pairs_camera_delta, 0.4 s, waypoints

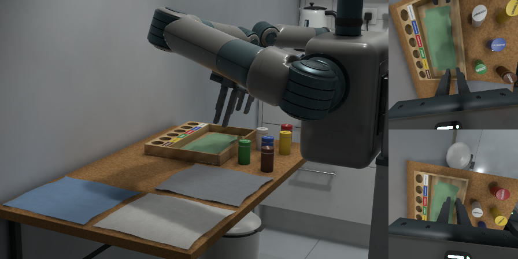R 162 -70 2154, -25 90 35, 88 37 -32, 18. L 82 -26 1987, -25 90 35, 87 36 -32, 18. Base. Camera 1365, 1 -97 -26

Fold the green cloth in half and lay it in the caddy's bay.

R: position x=-48 y=+13 z=+31 rotation rx=+0.1 ry=+0.0 rz=+0.0 grip=-18 | L: position x=-48 y=+15 z=+30 rotation rx=+0.1 ry=+0.0 rz=+0.0 grip=-18 | base forward=+0 left=+0 turn_left=+0.0
